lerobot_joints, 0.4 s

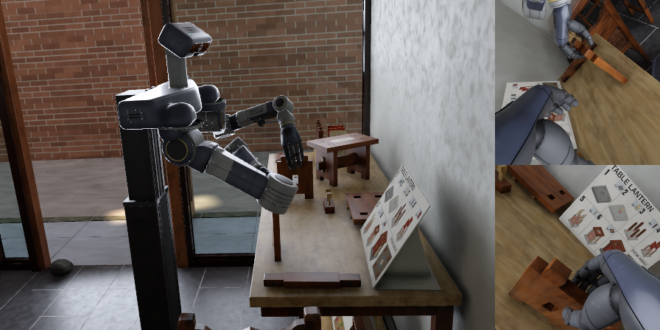R joints 6 63 -95 123 27 -107 96, 315 35 976, 0 0 -100, 98 18 0, 31, tips 15 22 125, 21 68 126, 4 68 126, -12 69 122, -28 70 109. L joints 87 73 -76 107 109 -85 -75, 379 286 1053, 22 0 -97, 0 100 0, 92, tips 15 6 124, 21 -100 125, 4 -101 125, -12 -101 122, -28 -100 104. Torso joints 636. Base. Camera 421 -1505 1565, -12 95 -28, 99 10 -6
{"right_j1.pos": 6.5, "right_j2.pos": 63.2, "right_j3.pos": -95.1, "right_j4.pos": 122.6, "right_j5.pos": 27.0, "right_j6.pos": -106.9, "right_j7.pos": 95.7, "right_grip.pos": 32, "right_thumb_x.pos": 15.1, "right_thumb_y.pos": 22.2, "right_thumb_z.pos": 124.8, "right_index_x.pos": 20.8, "right_index_y.pos": 68.4, "right_index_z.pos": 125.9, "right_middle_x.pos": 3.9, "right_middle_y.pos": 68.5, "right_middle_z.pos": 125.5, "right_ring_x.pos": -12.3, "right_ring_y.pos": 69.1, "right_ring_z.pos": 121.9, "right_little_x.pos": -28.0, "right_little_y.pos": 69.7, "right_little_z.pos": 109.4, "left_j1.pos": 86.7, "left_j2.pos": 73.1, "left_j3.pos": -76.2, "left_j4.pos": 106.7, "left_j5.pos": 109.3, "left_j6.pos": -85.0, "left_j7.pos": -74.7, "left_grip.pos": 96, "left_thumb_x.pos": 15.3, "left_thumb_y.pos": 6.5, "left_thumb_z.pos": 123.9, "left_index_x.pos": 21.0, "left_index_y.pos": -100.1, "left_index_z.pos": 125.2, "left_middle_x.pos": 4.1, "left_middle_y.pos": -100.9, "left_middle_z.pos": 125.2, "left_ring_x.pos": -12.4, "left_ring_y.pos": -101.4, "left_ring_z.pos": 121.6, "left_little_x.pos": -28.1, "left_little_y.pos": -99.9, "left_little_z.pos": 104.1, "t1.pos": 635.7, "forward.pos": 0.0, "left.pos": 0.0, "turn_left.pos": 0.0}

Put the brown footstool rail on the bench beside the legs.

{"right_j1.pos": 8.0, "right_j2.pos": 61.4, "right_j3.pos": -99.9, "right_j4.pos": 120.9, "right_j5.pos": 23.4, "right_j6.pos": -103.3, "right_j7.pos": 96.7, "right_grip.pos": 5, "right_thumb_x.pos": 15.1, "right_thumb_y.pos": 33.3, "right_thumb_z.pos": 123.5, "right_index_x.pos": 20.8, "right_index_y.pos": 61.9, "right_index_z.pos": 125.0, "right_middle_x.pos": 3.9, "right_middle_y.pos": 59.4, "right_middle_z.pos": 124.8, "right_ring_x.pos": -12.3, "right_ring_y.pos": 58.0, "right_ring_z.pos": 121.9, "right_little_x.pos": -27.4, "right_little_y.pos": 60.4, "right_little_z.pos": 109.3, "left_j1.pos": 86.7, "left_j2.pos": 73.1, "left_j3.pos": -76.3, "left_j4.pos": 106.7, "left_j5.pos": 109.3, "left_j6.pos": -85.0, "left_j7.pos": -74.8, "left_grip.pos": 95, "left_thumb_x.pos": 15.3, "left_thumb_y.pos": 6.5, "left_thumb_z.pos": 123.9, "left_index_x.pos": 21.0, "left_index_y.pos": -100.1, "left_index_z.pos": 125.2, "left_middle_x.pos": 4.1, "left_middle_y.pos": -100.9, "left_middle_z.pos": 125.2, "left_ring_x.pos": -12.5, "left_ring_y.pos": -101.9, "left_ring_z.pos": 121.6, "left_little_x.pos": -28.1, "left_little_y.pos": -100.0, "left_little_z.pos": 104.0, "t1.pos": 636.0, "forward.pos": -0.1, "left.pos": -0.1, "turn_left.pos": 0.0}
